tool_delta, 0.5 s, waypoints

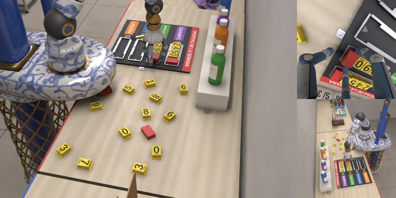R 18 901 1247, -1 100 0, 21 0 98, 61, tips 0 -45 147, 32 16 150, -31 14 149. Base. Camera 945, 0 68 73, 100 0 0

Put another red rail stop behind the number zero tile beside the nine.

R500500507500500500485t500499500i491498499m508499499
